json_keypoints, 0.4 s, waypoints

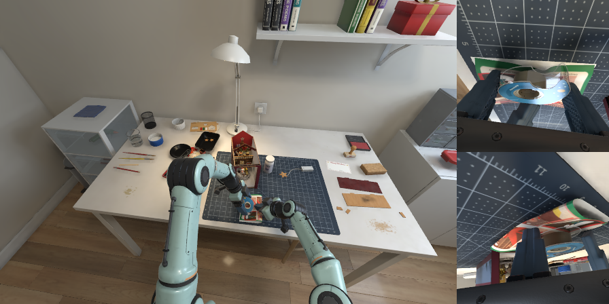R 396 350 22, -6 67 -74, -100 -10 -1, 0. L 360 393 26, 27 -35 -90, 80 60 0, 82. Camera 5 65 820, 44 58 -69, 80 -61 0
{"right": {"points": [403.7, 269.7, 110.8, 406.3, 350.8, 21.8, 386.4, 348.9, 21.7]}, "left": {"points": [328.1, 435.1, 133.9, 400.5, 424.0, 26.1, 319.4, 362.4, 26.1]}}

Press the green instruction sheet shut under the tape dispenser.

{"right": {"points": [406.8, 239.6, 150.7, 424.0, 322.2, 61.8, 374.9, 317.4, 61.5]}, "left": {"points": [328.3, 435.1, 133.1, 396.7, 420.8, 25.3, 323.5, 365.2, 25.4]}}
